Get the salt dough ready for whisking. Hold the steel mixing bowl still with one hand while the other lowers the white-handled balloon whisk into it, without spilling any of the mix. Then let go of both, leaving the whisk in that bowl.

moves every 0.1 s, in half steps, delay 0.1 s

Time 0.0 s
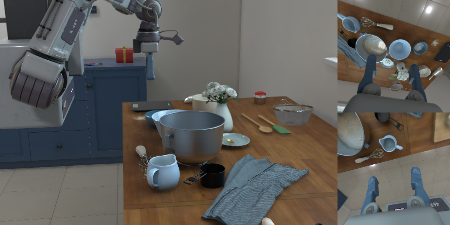C516 R482561552500600500510500401072e449493499 L478538640500600500490500599072e434490602

hold
B500503500
B500511500
B500523500
B500535500
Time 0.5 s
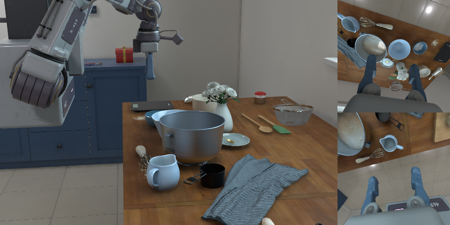C516 R482561555500600500510500401072e449493500 L478538643500600500490500599072e434490604

B500546500
B500555500
B500561500
B500566500
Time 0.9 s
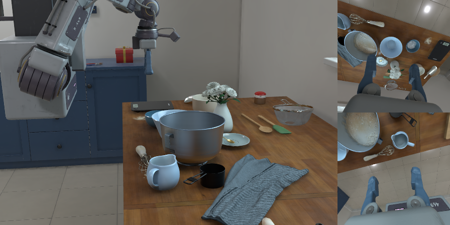C516 R480561575500600500510500401072e447493518 L476538663500600500490500599072e432490621

B500568500
B500569500
B500567500
B500564500
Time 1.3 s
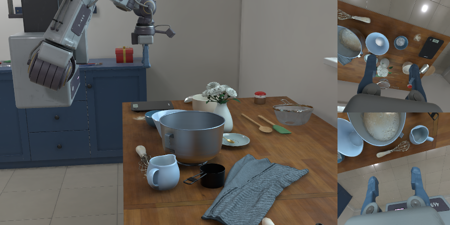C516 R476561607500600500510500401072e444493553 L472538695500600500490500599072e429490657

B500558500
B500550500
B500541500
B500530500
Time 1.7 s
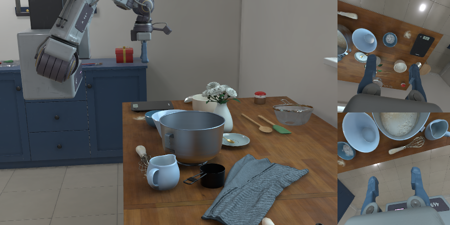C516 R474561626500600500510500401072e442493570 L470538714500600500490500599072e427490674

B500519500
hold
hold
hold
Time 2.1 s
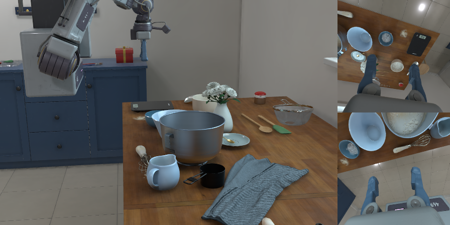C516 R474561633500600500510500401072e441493580 L469538721500600500490500599072e426490683

hold
hold
hold
R501500498500500500464 L499502497500498500487
R506504494 L499514486496492502500
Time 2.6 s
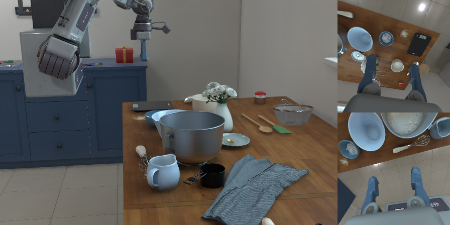C516 R474561633500600500510500401072e441493579 L470538721500600500490500599072e426490683

R514510487500498500500 L500530468493484505500e503498470
R525518477500496500500 L499552444489474507500
R534526469500494500500 L499568426485466510500
R543532460500492500500 L497580413483460513500
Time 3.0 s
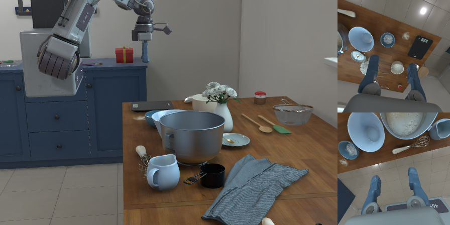C516 R475562631500600500511500401056e442494578 L469541717498600497483503598060e427490679

R551538455500490500500 L498584407480456514500
R555540451500490500500 L497586404480456514500
R556540449500492500500 L497588404480456514500
R556542449500492500500 L497588404480454514500
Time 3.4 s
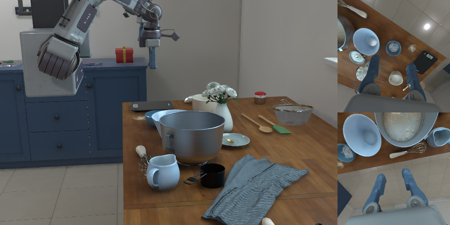C516 R483567625500600500516500401036e446495576 L469554703493599487461510592059e430491671

R556542449501490498500 L497588404480454514500
R556542449499490497500 L497588404480454514500
R557540448499490497500 L497588404480454514500
R556540449498490499500 L498588402480454514500
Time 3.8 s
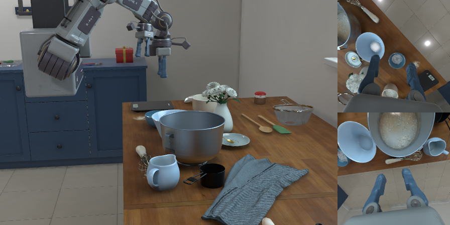C516 R492574617500600500521501402036e450497574 L469568688490596475439514578059e433492666

R559540448500490500500 L500586403479454513500
R558542450500490500500 L500586403479456513500
R556542449500492500500 L499586405479454513500e535522508
R556542449501492498500 L500586403479454513500e537526512
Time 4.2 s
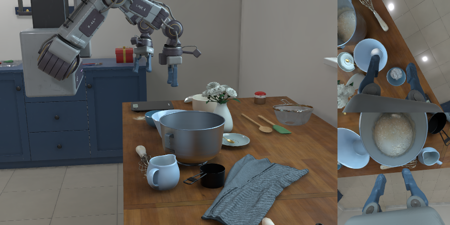C516 R500580609499600500526500403036e455500572 L469582673491592462421516559059e438495664

R556542449499492497500 L500586403479454513500e540530514
R557542448499490497500 L500586403479454513500e543534525
R558542450498490499500 L501586404480454514500e549540523
R558542450500490500500 L501586404481454512500
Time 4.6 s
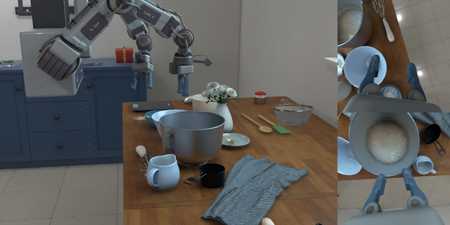C516 R509587601500600500530500405036e460505571 L469596658494587451408515537059e444500666

R558542450500490500500 L501584404481454512500
R556542449501490498500 L501584404480454511500
R555540448501490498500 L503584405480454511500
R552538453499492497500 L503584405480454511500
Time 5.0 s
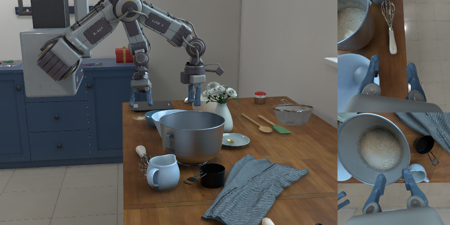C516 R518593594499600500536500407036e465511570 L469609643500581442401509512059e453509668

R547534458498492499500 L503582410480456511500
R537526468 L502570423482460511500
R527520476500496500500 L502554439486468508500e532568509
L504534461e519544515
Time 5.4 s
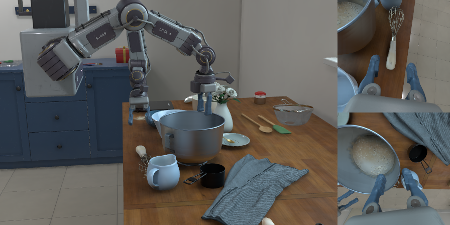C516 R526599587500600500540500408036e470517570 L469622629509575435401502489059e461522667

R508506493 Le510524515
hold
hold
hold
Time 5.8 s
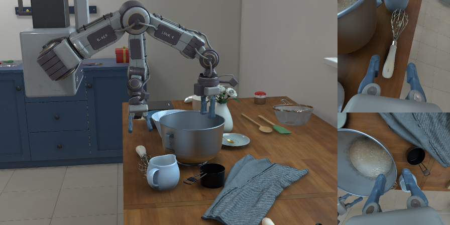C516 R528600585499600500540500409036e471519569 L469627624513573433402499480059e464528669

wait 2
L500500500
R502508501 L500510500
R502522501 L500528500
R502542504 L500552500
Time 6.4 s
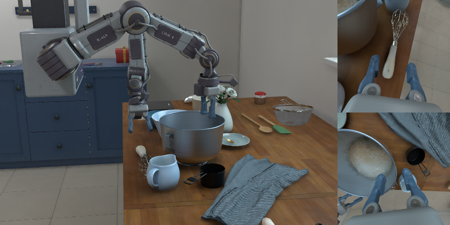C516 R528600585500600500540500409036e471519569 L469627624513573433402500480059e464528669

R502562504499500497500 L500576500
R502572504 L498586499499500497500
R502568501 L498584499
R502556501 L497572501
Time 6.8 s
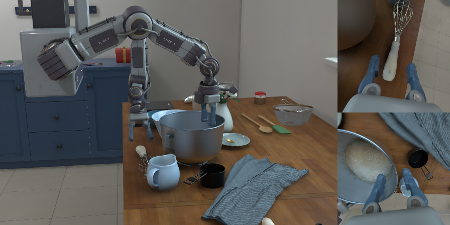C516 R528608585500600500540500409036e473524570 L470636624513573433402500480059e466538669

R500544500 L499558502500500500500
R500532500 L499540502
R500520500
hold
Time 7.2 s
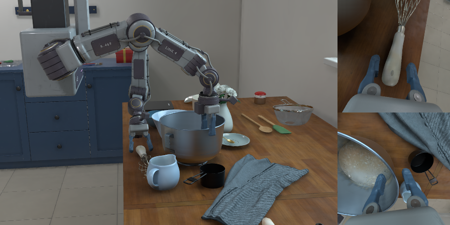C516 R528616586501600500540499409036e475529570 L469646624514573433402500480059e468548670

hold
R500500500500500500464 L500502500500500500460
L500500500500500500460
L500500500500500500460
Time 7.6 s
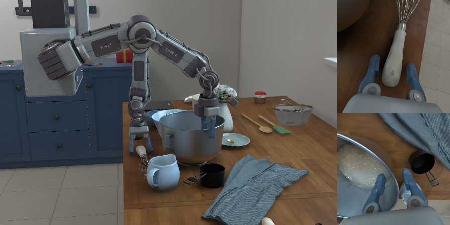C516 R529617586501600500540499409036e475530570 L469648624514573433402500480059e468550670

R500500500 L500500500500500500460
L500500500500500500460
L500500500500500500464
hold
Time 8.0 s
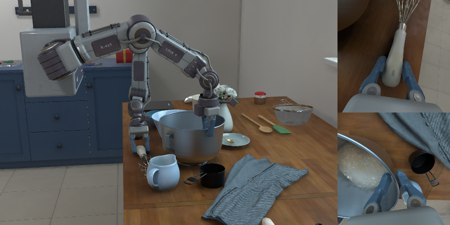C516 R529617586501600500540499409006e475530570 L469648624514573433402500480033e468550671

hold
hold
hold
hold
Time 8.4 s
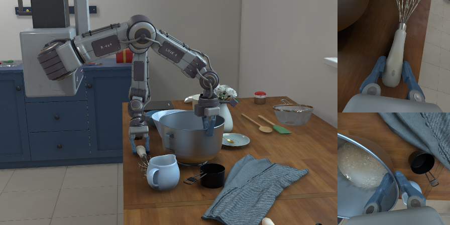C516 R529617585501600500541499409003e475530570 L469648624514573433402500480032e468550671

hold
L502478501
L501454503503500499500e497448489
L501418507511500501500e488400477
L498392512519500504500e473360475
L497372517528498507500e450330471
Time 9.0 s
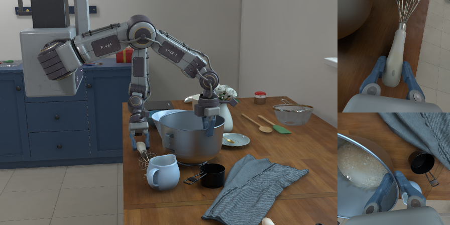C516 R529617585501600500541499409003e475530570 L469642624514574434402501480032e467543669

L495362518535498508500e424318475
L495360518540498511500e398320472
L493360517542498510500e379334477
L496358516544498511500e367356482
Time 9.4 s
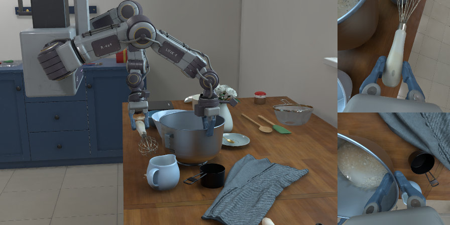C516 R529617585501600500541499409003e475530570 L469622627512584447402500479032e458516665

L496358511547496511500e365380495
L499356506547496511500e372406503
L500356500547496511500e388430515
L502356497547496511500e415452521
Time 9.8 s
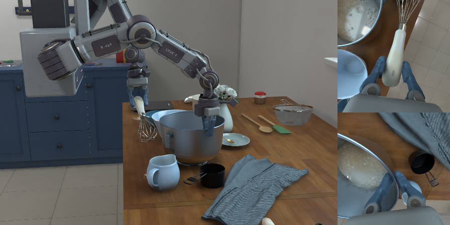C516 R529617585501600500541499409003e475530570 L468600629507594468402500478032e438496663

L502360492545496510500e439470518
L503378490539496508500e462484511
L501404489530496508500e478492502
L499440493e492498498
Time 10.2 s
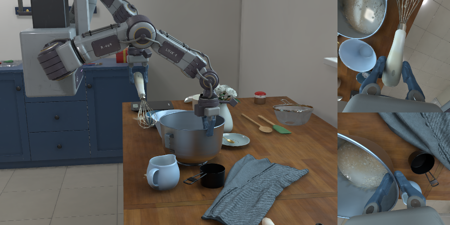C516 R529617585501600500541499409003e475530570 L469579628503600492403501477032e426489666

L498468495
hold
L500494500502500501500
hold
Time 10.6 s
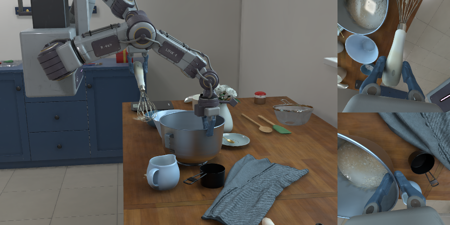C516 R529617585501600500541499409003e475530570 L469572627501600499403500476032e425489666

hold
L521498512502498501500e515506502
L546496524503496502500e529510502
L577494539505492503500e541518496
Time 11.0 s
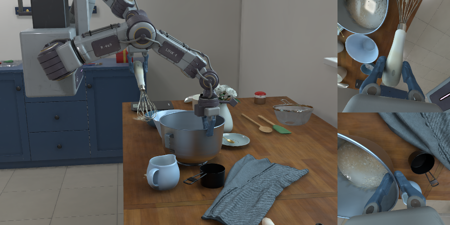C516 R529617585501600500541499409003e475530570 L469571627500600500403500476032e425489666

L599490549506490501500
L613490557509488500500
L619492558509488500500
L620504557509490500500
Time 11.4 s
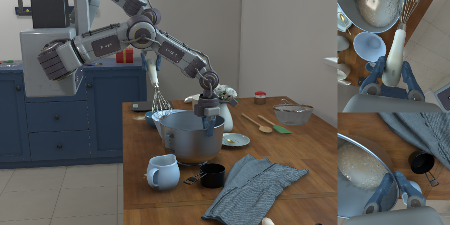C516 R529617585501600500541499409003e475530570 L482570634498600503404499471032e432492665

L616522547507490499500
L596556529507492499500
L575586510
L548610493
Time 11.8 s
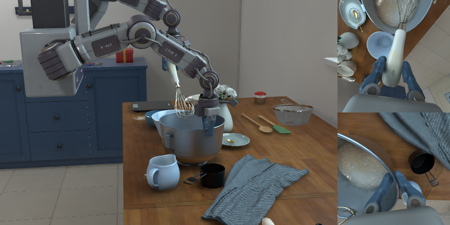C516 R529617585501600500541499409003e475530570 L500573641496600506406499466032e443500660

L530618480
L516610477
L510596478
L507582483
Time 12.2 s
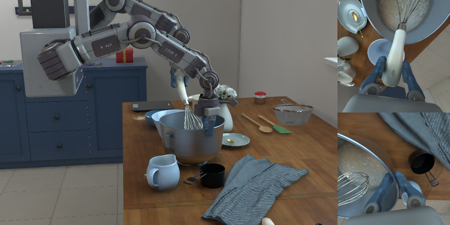C516 R529617585501600500541499409003e475530570 L506590639496600508406499465032e452511657

L506572485
L504566489
L503560490
L501552494
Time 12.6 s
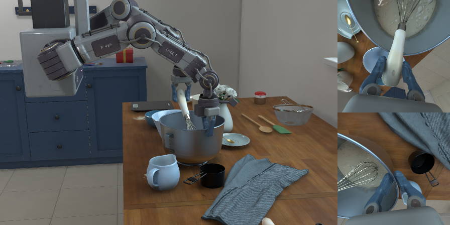C516 R528617585501600500541499409003e475530570 L508602637497600508406500465032e456518655

L500542496
L501528498
hold
hold
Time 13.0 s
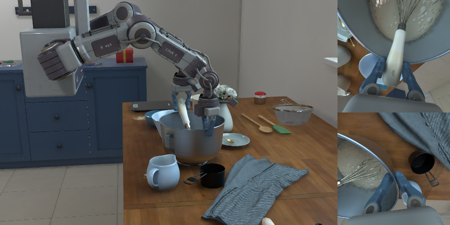C516 R528617585501600500541499409003e475530570 L508609636497600508406500465032e459522654

hold
hold
hold
hold
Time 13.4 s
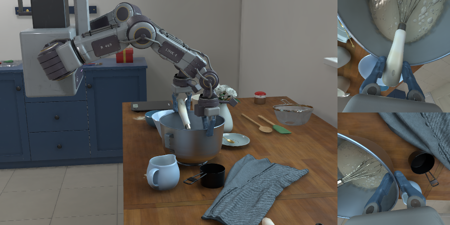C516 R528617585501600500541499409003e475530570 L508610636497600507406500465032e459522654

R499500502500500500530 L499500502502498501520
hold
hold
L500500500500500500500
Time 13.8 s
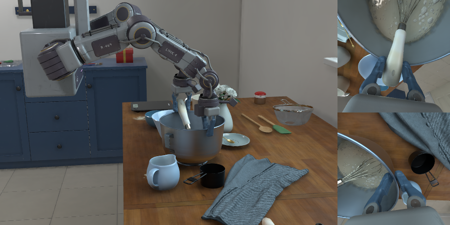C516 R528617586501600500541499409009e475530571 L508610636497600508407500464035e459523654

hold
hold
hold
R500482500 L500484500
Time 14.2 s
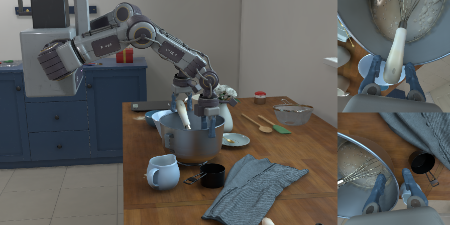C516 R528617586501600500541499409036e475530571 L508610636497600508407500464052e459523654

R500458500 L500460500
R500426496 L495428504
R497400489 L488404509
R488382472 L466392524
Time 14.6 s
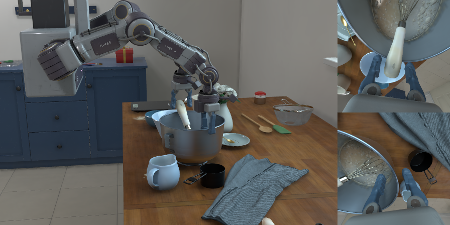C516 R528612585501600500541499409036e474526570 L508605636497600508407500464052e457520655

R478376453 L444392537
R475386447 L433404545
R476406449 L438424541e435426534
R483436465 L455448530e451450521
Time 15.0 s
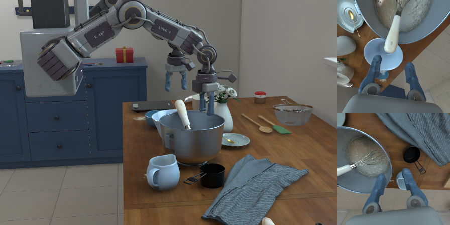C516 R526594580501600500541499409036e468514566 L501589641498600507407501464052e449506660

R489464480 L474472517
R494484490
hold
hold
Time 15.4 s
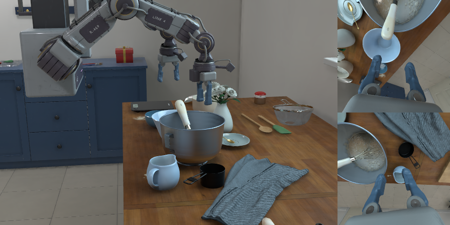C516 R524586576501600500541499409036e464508563 L496582644497600508407500464052e443500663

hold
hold
hold
hold
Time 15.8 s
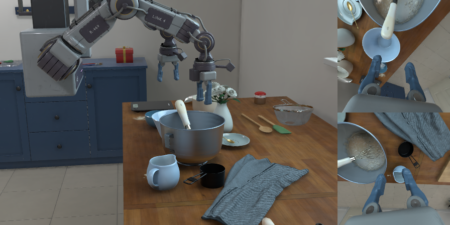C516 R524586575501600500541499409036e464508563 L495582645497600508407500464052e443500663

hold
hold
hold
hold
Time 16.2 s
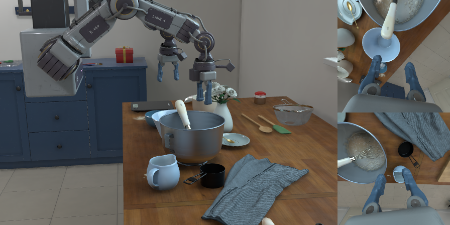C516 R524586575501600500541499409036e464508564 L495582645497600508407500464052e443500663

hold
hold
hold
hold
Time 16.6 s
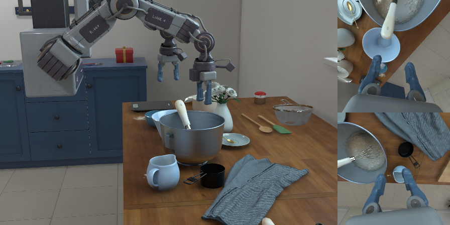C516 R524586575501600500541499409036e464508564 L495582645497600508407500464052e443500663

hold
hold
hold
hold
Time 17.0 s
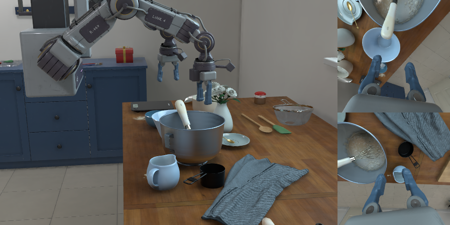C516 R524586575501600500541499409036e464508564 L495582645497600508407500464052e443500663

done
